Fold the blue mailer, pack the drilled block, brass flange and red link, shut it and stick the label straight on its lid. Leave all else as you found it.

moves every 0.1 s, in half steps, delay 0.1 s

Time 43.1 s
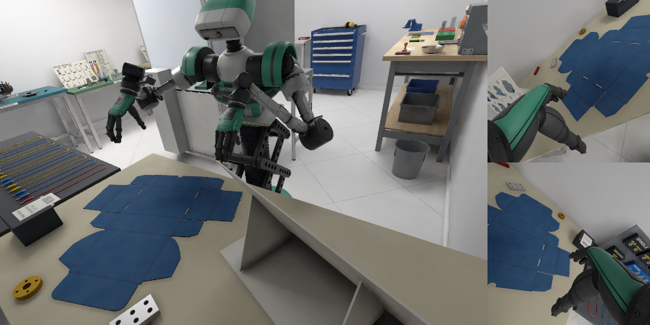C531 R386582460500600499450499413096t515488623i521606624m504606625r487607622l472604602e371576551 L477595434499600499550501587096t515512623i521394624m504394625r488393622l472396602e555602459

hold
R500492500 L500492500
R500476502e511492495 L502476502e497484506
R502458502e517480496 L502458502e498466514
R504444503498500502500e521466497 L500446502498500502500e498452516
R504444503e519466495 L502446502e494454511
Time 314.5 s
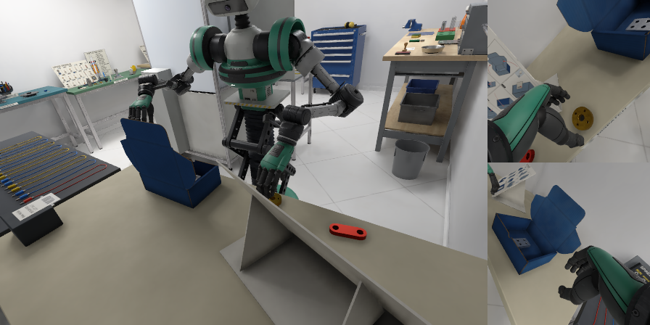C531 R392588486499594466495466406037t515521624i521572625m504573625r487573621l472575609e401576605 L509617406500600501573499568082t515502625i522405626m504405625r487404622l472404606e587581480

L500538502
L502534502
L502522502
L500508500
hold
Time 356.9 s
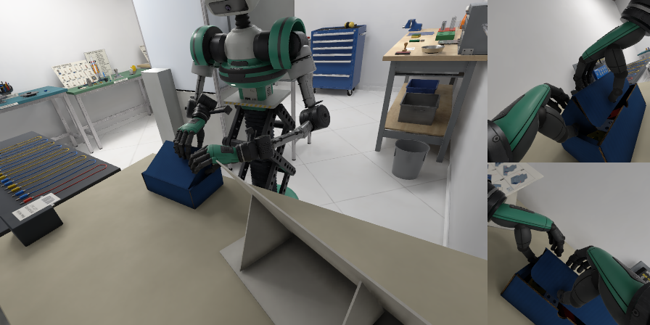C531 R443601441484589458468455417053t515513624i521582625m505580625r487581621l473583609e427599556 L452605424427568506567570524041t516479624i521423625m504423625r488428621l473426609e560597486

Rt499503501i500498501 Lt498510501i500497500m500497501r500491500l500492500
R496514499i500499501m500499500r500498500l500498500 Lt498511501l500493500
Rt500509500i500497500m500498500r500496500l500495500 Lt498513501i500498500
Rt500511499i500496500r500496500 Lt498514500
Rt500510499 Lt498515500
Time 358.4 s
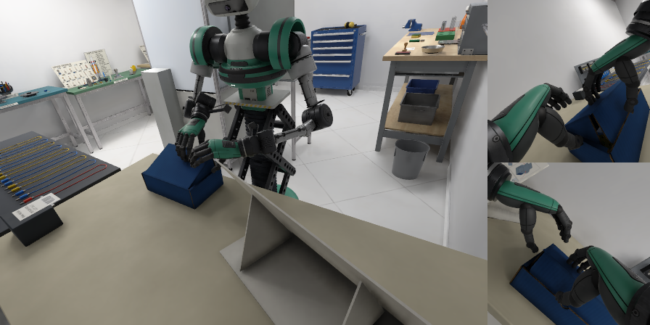C531 R444603443488594468466466412064t516509625i522588625m504587626r487581622l473582609e425597553 L456599421427568506567570524065t514501624i521420625m504420626r488419621l472417609e562596484

R505496509513500496500i499508500m500508500r500512500 L547484484496490485500t501488500
R505494509511500495500m500507500 L548484490493484477500t501493500
R505494509509500495500i499501500m500500499l500503499 L547486498494480471500
R505496507i500498500m500498500 L544484502492478469500
R503502506i500497500m500497500 L542484502492478467500
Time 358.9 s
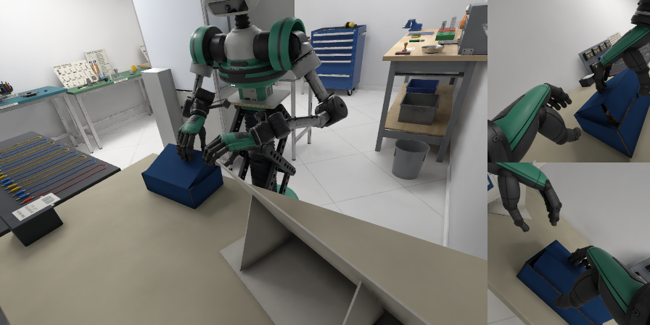C531 R446602446491597477465475410081t516501625i521597625m504596625r487594622l473594607e424596550 L469596418440580494575558531052t515487624i521420625m504420626r488419621l472417609e575590482

R503506506500500502500 L544486500492478467500
R503506508i500497501 L542486500494478469500
R503508508498500500500i501496501m500497500 L526492500497486481500
R503510508498500500500i501495501m500496500
R503510506i500494500m500495500
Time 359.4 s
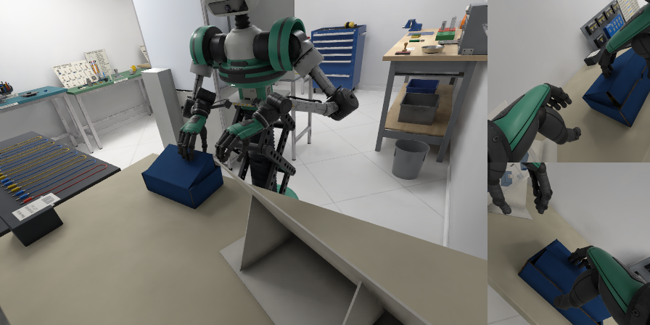C531 R446603447491596475465473410081t516500625i521597625m504596625r487594622l473595607e424597552 L479593417462591481581542541052t515487624i521420625m504420626r488419621l473417609e583584481

R505510507500500500500
R505516509i500495500m500495500
R507522511502500498500i500496501e514510516
R505526511504500499500e516510514
R505526509506500499500
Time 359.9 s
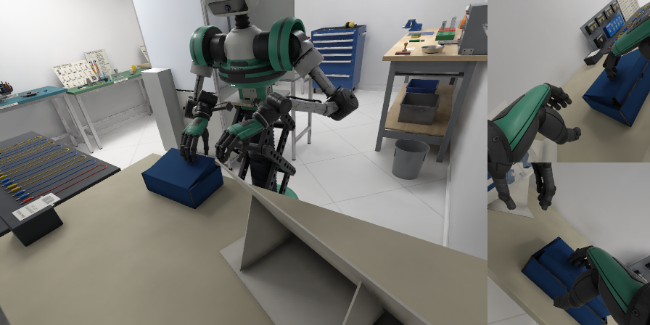C531 R447606449491596475465473410078t516500625i521593625m504593625r487594622l473595607e425598555 L479593417462591481581542541052t515487624i521420625m504420626r488419621l473417609e583584481

R503524506
R503524505
R502522502i500499500
R502518502i500501500
R502512502i500502500m500497501
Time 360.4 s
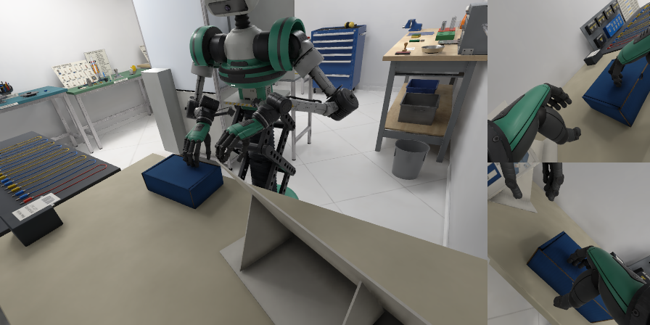C531 R448612450491597477465475410077t516500625i521591626m504593625r487594622l473595607e427599557 L479593417462591481581542541052t515487624i521420625m504420626r488419621l473417609e583584481

Ri500502500
R500508500i500502500 L500500500
Rm500496501
R498504500
R498486500i500500499
R498462500
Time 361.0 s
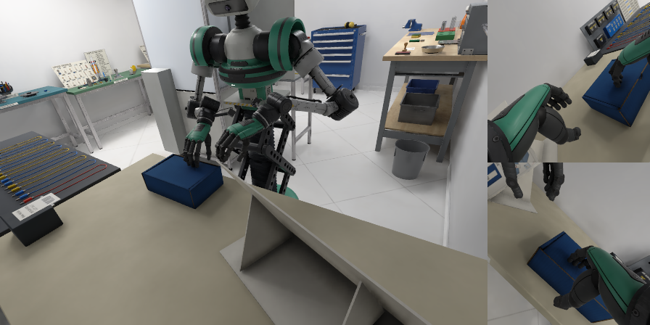C531 R448612450491597476465475410078t516500625i521594626m504594626r487594622l473595607e427599558 L479593418462591481581542541052t515487624i521420625m504420626r488419621l473417609e583584481

R500422498m500499500e481482461
R500404498m500502499e469470447
R500432498m500503499e477476461
R500474500
hold
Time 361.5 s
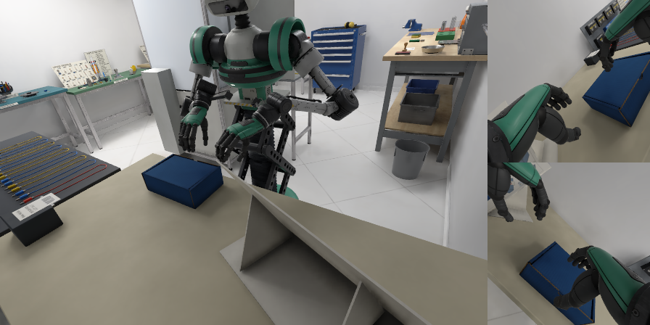C531 R448596450491597477465476410078t516500625i521594625m504593625r487594622l473595607e423595549 L479593417462591481581542541052t515487624i521420625m504420626r488419621l473417609e583584481

hold
B500499501
B504494511
B511486528
R496500499 L496500499 B519478545
B523473555
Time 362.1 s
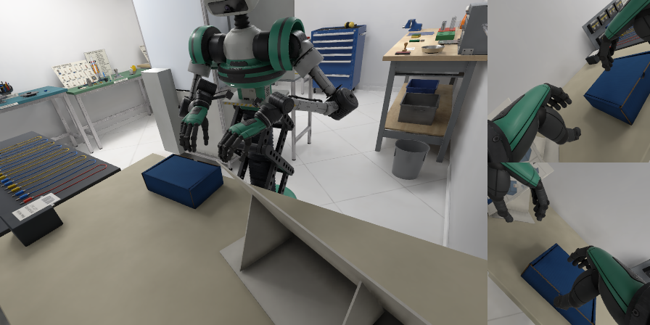C531 R449595448492597477469475408078t516500625i521594625m504593625r487594622l473595607e419595546 L481593417462590480579543544052t515487624i521420625m504420626r488419621l473417609e583584484

B524472557
B521475550
B514482536
B506491518
hold
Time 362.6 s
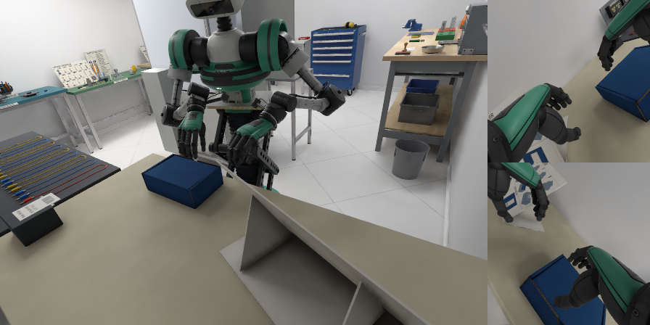C531 R450596437497597476485476404078t516500625i521594625m504593625r487594622l473595607e405595529 L487593412467591474570542557052t515487624i521420625m504420626r488419621l473417609e577584496

hold
hold
hold
hold
hold
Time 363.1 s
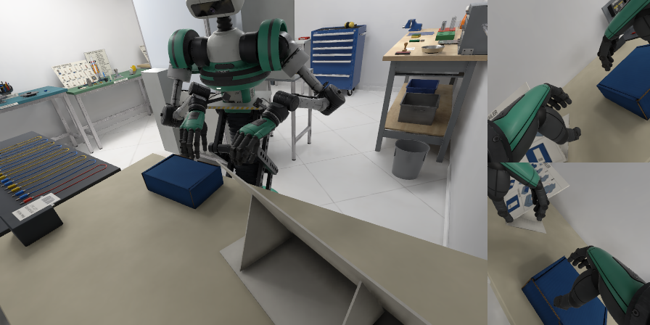C531 R451595437496597476486476404078t516500625i521594625m504593625r487594622l473595607e405595528 L489593412467591473570542558052t515487624i521420625m504420626r488419621l473417609e577584497

hold
hold
Rt499498500i499502501m500494499r500499500
Rt499495500i497506501m500474491r500483497l501492503
Rt500491499i496509499m501459474r501456480l504466501
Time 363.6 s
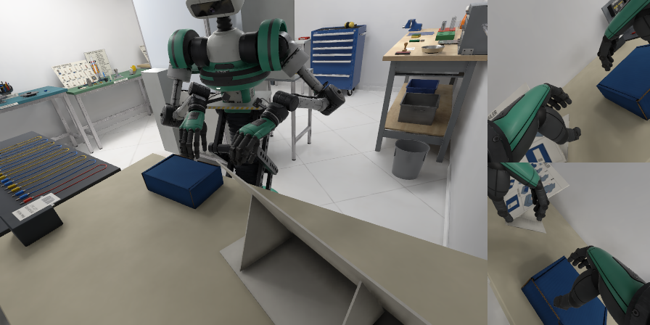C531 R451595437496597476486476404078t515500625i521595625m504592625r487594622l473595607e405595528 L489593412467591473570542558052t515487624i521420625m504420626r488419621l473417609e577584497

Rt500490498i495508498m502461461r502452460l507446480
Rm503478461r502469452l505456454
Rt500496499r502490466l502482455
Rl500499477
Rl500501492
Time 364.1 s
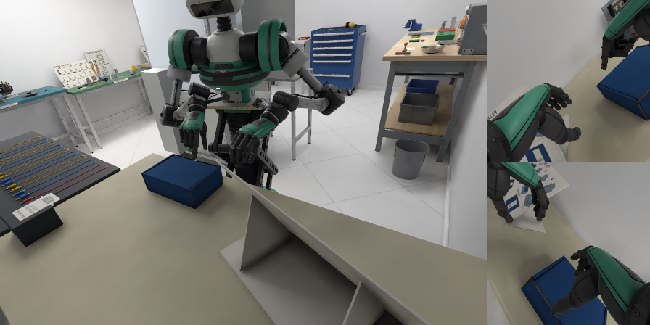C531 R451595437496597476486476404071t515488623i515605624m506544577r489540571l479537568e405595528 L489593412467591473570542558052t515487624i521420625m504420626r488419621l473417609e577584497

Rm500500499l500501497
R494500499t500508502i500498501l500501497
R458502498492504503500t500514502i500492502
R418504497483510506500t500516501i500488501
R395504498479512507500t500511500i500489500
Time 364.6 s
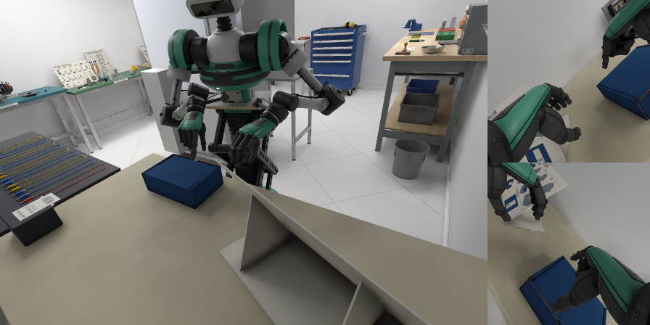C531 R448596437495596474485474405063t515495624i515601625m506544575r490540567l478539560e403595530 L489593412467591473570542558052t515487624i521420625m504420626r488419621l473417609e577584497

R393504497479512509500t500509500i500493499
R396506496479512509500t500511500i500492500
R396506496479512509500t500513500i500488500e446482557
R396506496479512509500t500510500i500489500
R396504496479512507500t500509500i500490500
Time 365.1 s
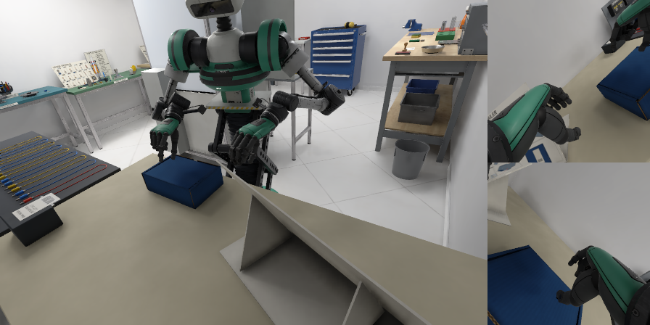C531 R420597435485589457478455414035t515514625i515584626m506544574r490540567l478539559e388593545 L489593412467591473570542558052t515487624i521420625m504420626r488419621l473417609e577584497

R396506496481512507500t500499500i500499500
R396506496481512509500t500504499i500493499m500500499r500500499
R396506496479512509500t500501500i500497500m500499500e478484539
R396506496479512507500t500504500i500495500m500499500e483488536
R396506496479512507500t500505499i500495499m500500499e492494529
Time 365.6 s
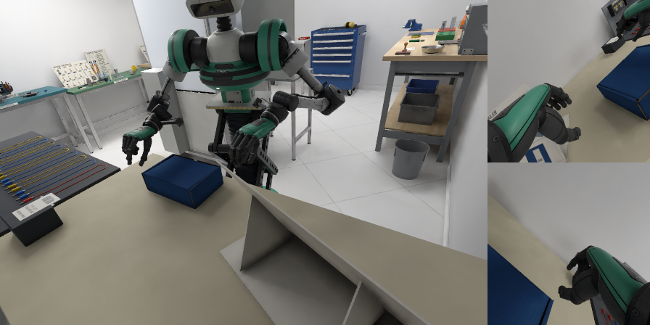C531 R392598433473579444473438426022t515522624i515573625m506543574r490540566l478539559e380588558 L489593412467591473570542558052t515487624i521420625m504420626r488419621l473417609e577584497

R396508496479514509500t501514497i502485497m500500497r500500498l501500498e501500522
R398508494479514509500t500502500i500497500m500501500r499500500l501500500
R398506494479512509500t500506499i500494499m500500499r500500499l500500499
R398506494479512509500t499493501i498507501m500500502r500500501l500500501
R396506494479512509500i499505501r500500501e526520489
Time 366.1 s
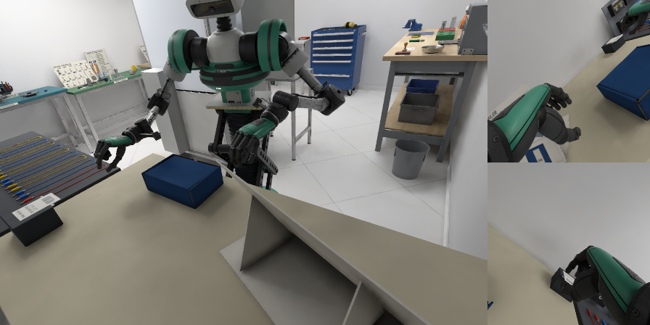C531 R365599432461564434471424442010t515529623i516565624m506543573r490540565l479539559e380588563 L489593412467591473570542558052t515487624i521420625m504420626r488419621l473417609e577584497

R398508494479512507500t500494501e527520479
R404506495481512507500e526518473
R440504498487508504500e517512478
R478500499
hold
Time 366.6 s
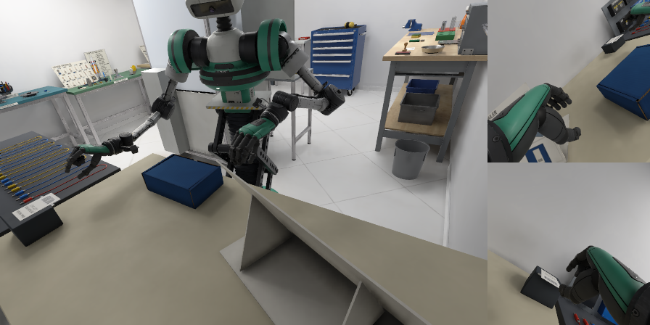C531 R340600430451551429471414458017t515524624i515569625m506543574r490540566l479539559e386593558 L488593412467591473570542558052t515487624i521420625m504420626r488419621l473417609e577584497

hold
R488518482
R475540464
R466552455
R468548457
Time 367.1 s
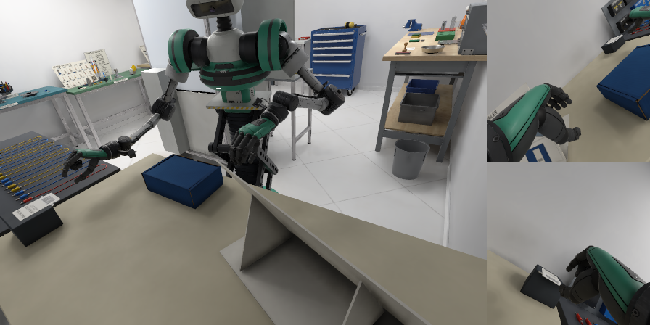C531 R337604426451550428471413459017t515524624i515569625m506543574r490540566l479539559e387593553 L489593412467591473570542558052t515487624i521420625m504420626r488419621l473417609e577584497

R474530466
R481510475
R485502480
R485500480
R485500478
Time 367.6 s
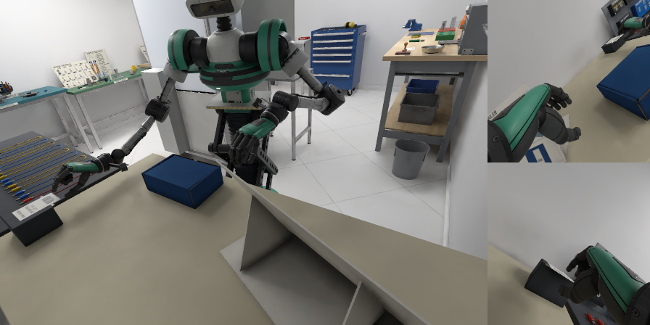C531 R331611418451550428472413459017t515524624i515569625m506543574r490540566l479539559e384589541 L489593412467591473570542558052t515487624i521420625m504420626r488419621l473417609e577584497

R487502480
R491500489
hold
R500498500
hold
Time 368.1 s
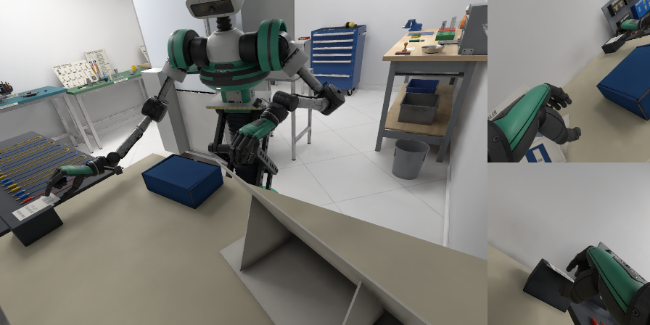C531 R328611414451550428471413459017t515524624i515569625m506543574r490540566l479539559e384587536 L488593412467591473570542558052t515487624i521420625m504420626r488419621l473417609e577584497

Rt500503500i500497500
Rt500505500i500495500
Rt500505500i500495500
Rt500504500i500494500
Rt500504500i501494500
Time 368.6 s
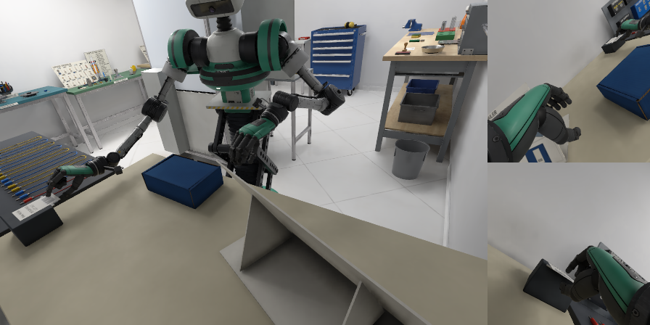C531 R328611414451550428471413459010t515529624i515565626m506543574r490540566l479539559e384587536 L489593412467591473570542558052t515487624i521420625m504420626r488419621l473417609e577584497

Ri501494500
Rt500504500i501494500
Rt499504500i500494500
Rt499504500i500494500
Rt500504500i501494499
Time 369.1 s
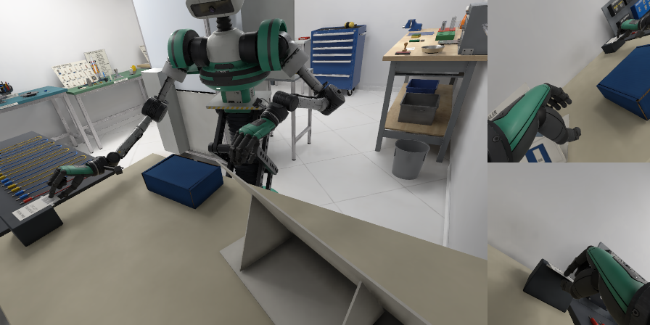C531 R328611414451550428471413459000t515534624i516556626m506543574r490540566l479539559e384587536 L489593412467591473570542558052t515487624i521420625m504420626r488419621l473417609e577584497

Rt500504500i500499499
Rt500504500
Rt500505500
Rt501503499i501495499
Rt501508497i502487496m500500498r500500498l500500498
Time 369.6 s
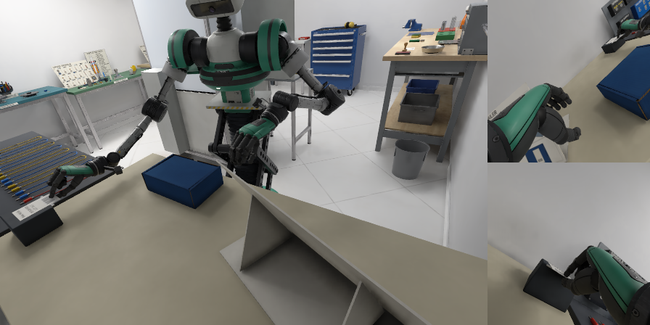C531 R328611414451550428471413459000t515539625i516555626m506543574r490540566l479539559e384587536 L489593412467591473570542558052t515487624i521420625m504420626r488419621l473417609e577584497

Rt501514494i503482493m500500497r500500497
Rt501515494i503482493m500500497r500500497l501500497
Rt501516494m500500497r500500497
R500502500m500500497r500500497l501501498
R502502498502500500500t500515494i500483492m500500497r500500497l500500498
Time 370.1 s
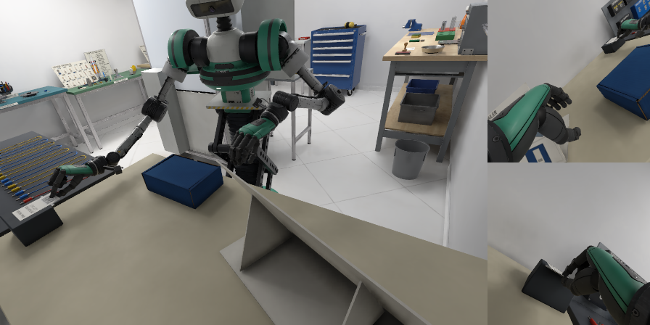C531 R328611414451549428471413460000t517540624i520552626m506543570r490540562l479539556e383586536 L488593412467591473570542558052t515487624i521420625m504420626r488419621l473417609e577584497

Rm500500497r500500497l500500498
Ri499483492m500500497l500500498
Rm500500497r500501497l500501498
R502498498
R502492500t502515494m500501498l500501498
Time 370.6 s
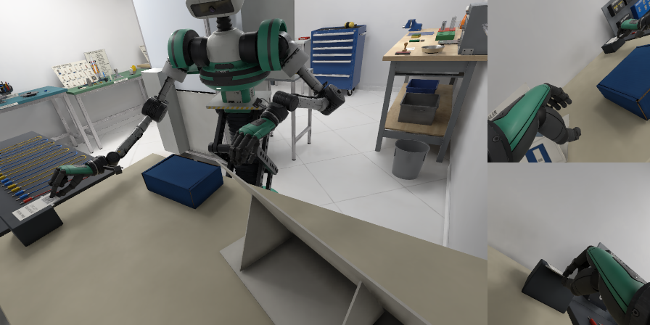C531 R328611414450550429472413459000t515540624i518552625m506543565r490540558l478540553e384587536 L489593412467591473570542558052t515487624i521420625m504420626r488419621l473417609e577584497

R502484500
R504478503m500501498r500501499l500501499
R505466505
R507456507
R507438509r499502499
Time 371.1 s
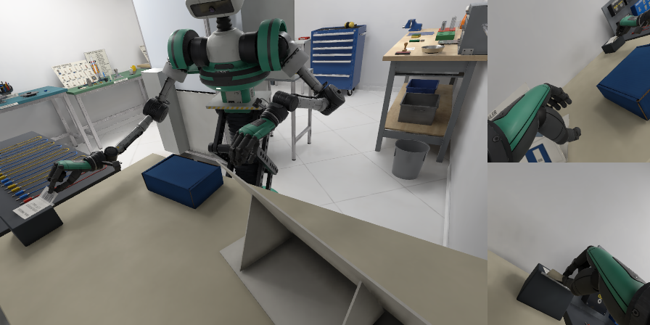C531 R328605414451550429472413459000t515542623i518551625m506545563r490542556l478542551e384588538 L489593412467591473570542558052t515487624i521420625m504420626r488419621l473417609e577584497

R508422513
R508402515e484496528
R510396514e455474530
R507434509e463476521
R503478505e485490508
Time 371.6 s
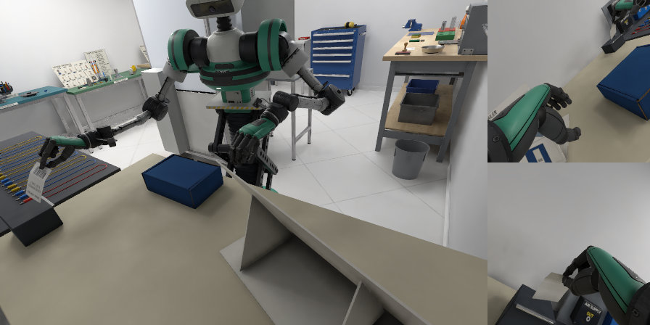C531 R331582418451550429472413459000t515542623i518551625m506545562r490543556l478542551e382588544 L489593412467591473570542558052t515487624i521420625m504420626r488419621l473417609e577584497

R500500500
hold
Rt504513495
hold
B498502498
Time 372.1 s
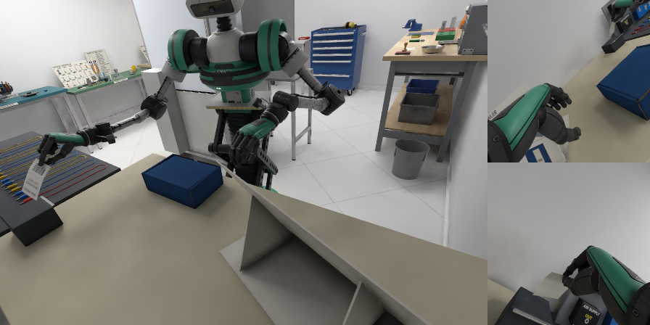C531 R331582418451550429472413459000t515542623i518551625m506545562r490543556l478542551e380586545 L489593412467591473570542558052t515487624i521420625m504420626r488419621l473417609e577584497

B491507490
B482515479
B474522469
B468528461
B465531457
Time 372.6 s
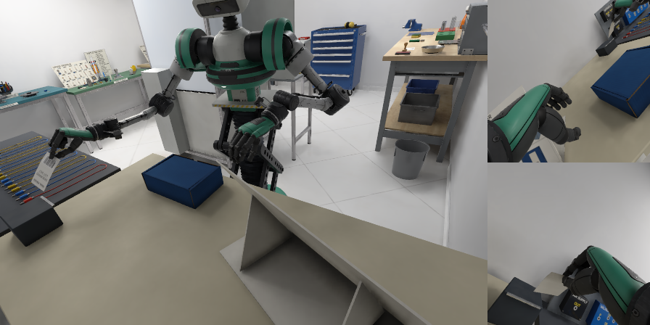C531 R331582434446550433469414461000t515542623i518551625m506545562r490543556l478542551e387586555 L488593417466591476574542553052t515487624i521420625m504420626r488419621l473417609e581584496

R502498500 B465532456
B467529459
B471525465
B479518475
B488511485
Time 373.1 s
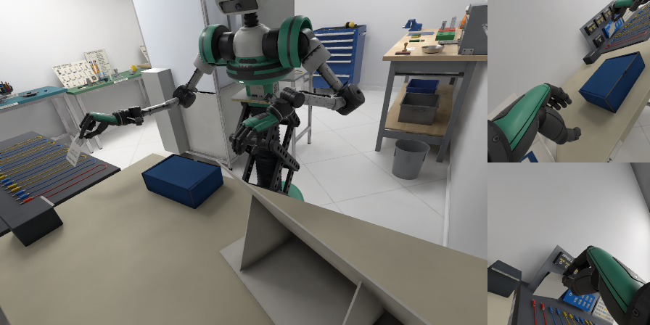C531 R338581467437550441464413466000t515542623i518551625m506545562r490543556l478542551e410586579 L491593428462590481580543542052t515487624i521420625m504420626r488419621l473417609e593584493

hold
hold
hold
hold
Rt505513495
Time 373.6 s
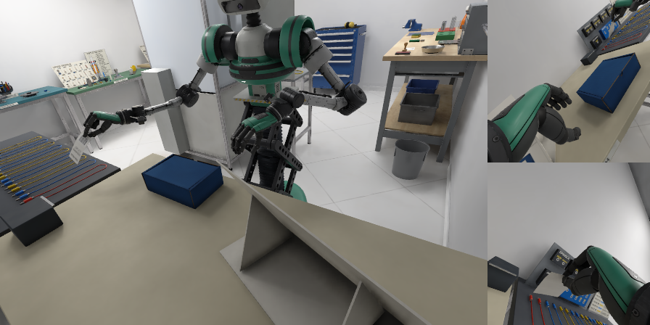C531 R338582470436550442463414466000t515542623i518551625m506545562r490543556l478542551e414586583 L490593428462591482581542540052t515487624i521420625m504420626r488419621l473417609e595584491

hold
hold
hold
hold
hold
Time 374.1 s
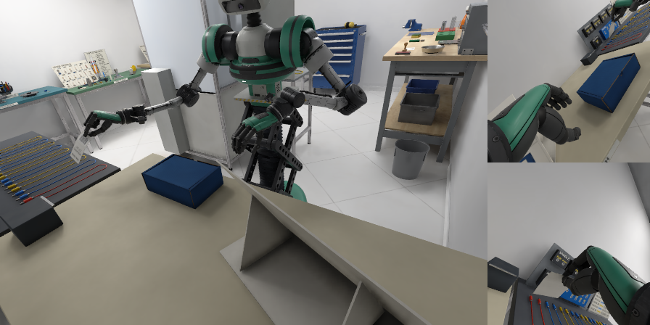C531 R338582470436550442463414466000t516542623i518551625m506545562r490543556l478542551e414586583 L490593428462591482581542540052t515487624i521420625m504420626r488419621l473417609e595584491

R544496488500496500500 L459500490503508494500t500498500i500503500m500504499r500503500l500502500
R584496475500494500500 L416500480504514486500t500492500i500508500m500509499r500508500l500507500
R601500469500492500500 L397500474504516482500t500488500i500512500m500512500r500512500l500511500
R601498469500492500500e520516505 L397502474506516483500t500489500i500512500m500512500r500512500l500511500
R603496470500492500500e518514500 L396500476506518483500t500490500m500506500r500511500l500511500
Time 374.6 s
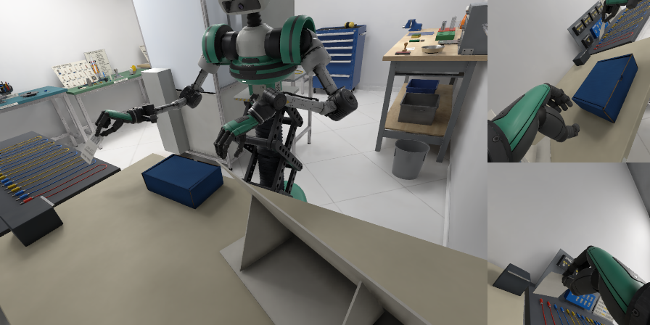C531 R355581465439550439464413465000t516542623i518551625m506545562r490543556l478542551e418589584 L474594425469594488588533534033t515478624i521430625m504431625r488429621l473426609e582584480

R603496472500492500500e521516495 L396498478504518484500t500497500i500505500m500505500r500505500l500505500
R603496472500490500500e525518491 L396498478504518484500t500496500i500504500r500503500l500504500
R603496472500490500500e526516487 L402500478504516484500t500499500i500501500m499500500
R603496470500492500500e528516484 L437498487501510490500t500493498i500504499m500501499
R603496470500492500500e529516480 L476500497t500498500i500501500m500501500
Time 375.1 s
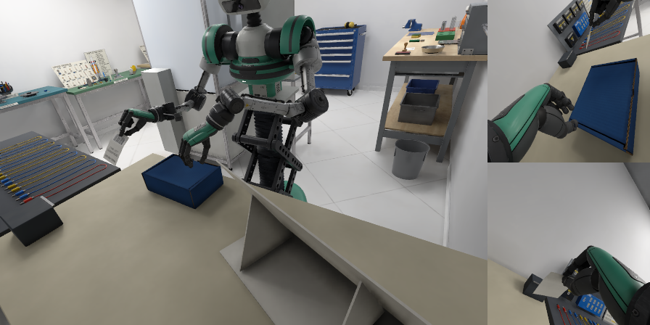C531 R382580457443550435467414462000t516542623i518551625m506545562r490543556l478542551e423593583 L449594419483598496596518521019t515471625i521437625m504436625r488437621l473435610e551577466

R605494470500490500500 Lt500495499i500503500m500502500
R605494470500490500500 L502498500500500502500t501490497i500505498m500503499
R603496472500492500500 L500498500t500501500i500499500m499500500
R601498471500492500500e536514473 Lm500499500
R601496471500492500500e534510470 Lt499506502m500499501
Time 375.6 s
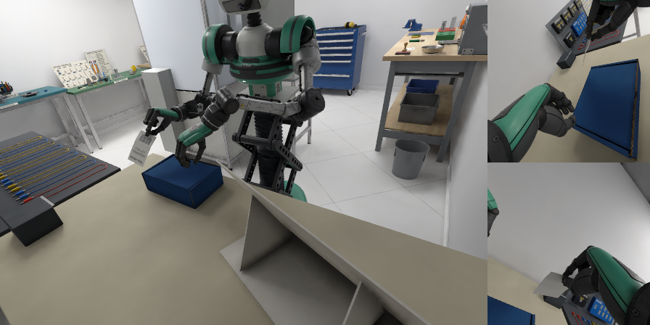C531 R409579449448550431470414460000t516542623i518551625m506545562r490543556l478542551e433598576 L448594419483598496596518520010t516464623i521440625m504439625r488437621l473435609e548575466

R597498471500492500500e536508471
R578520474500492500500t506513495e533508478
R553546479498494500500e527508492
R527566492e518508504
R512568504
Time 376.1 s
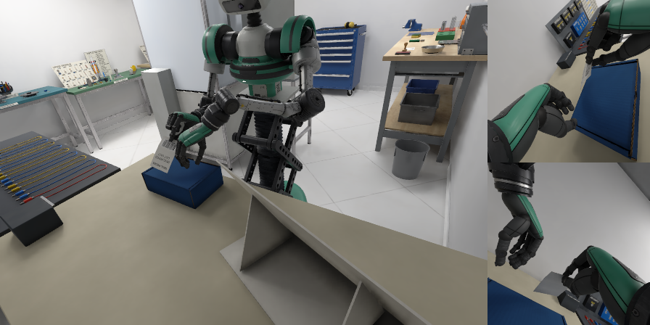C531 R429585443452550428472413459000t516541623i518551625m506545562r490543556l478542551e441600570 L448594419483598496596518520015t515469624i521438625m504438626r488437621l473435609e548576466

R507554511
R508536515
R510526517
R510526516
R508526513
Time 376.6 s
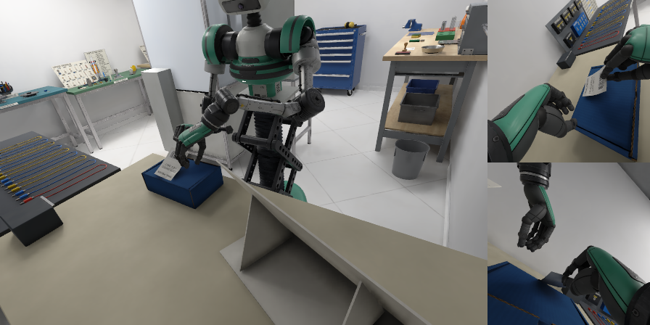C531 R431597446452550427473413459000t516541623i518551625m506545562r490543556l478542551e444602574 L448594419483598496596518520015t515469624i521438625m504438626r488437621l473435609e548576466

R507524511
R505524509
R505522509
R503514505
hold
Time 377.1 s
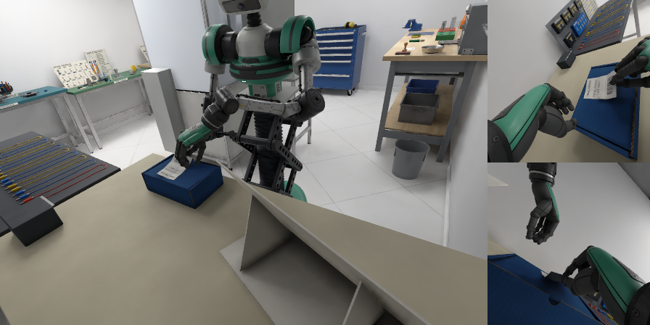C531 R433603448452550427472413459000t516541623i518551625m506545562r490543556l478542551e444602577 L448594419483598496596518520015t515469624i521438625m504438626r488437621l473435609e548576466

hold
hold
hold
R498500502497504494500 L466512515501500490500
R496500501492510485500 L431524533505500478500
R494502503488512482500e506500489 L413530543506500475500
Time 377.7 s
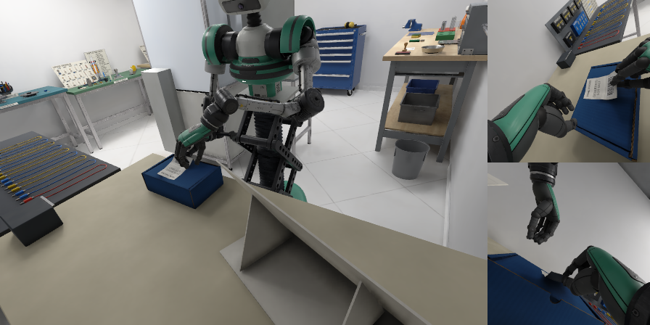C531 R433603448453550427471413460000t516541623i518551625m506545562r490543556l478542551e445602577 L446595419485599497597515521015t515469624i521438625m504438625r488437621l473435609e545575466

R494502503488512484500e492496487 L414530541506500475500
R496502501493508491500 L416530539504500474500
L422528538503500476500
L452518524502500486500
L483506510
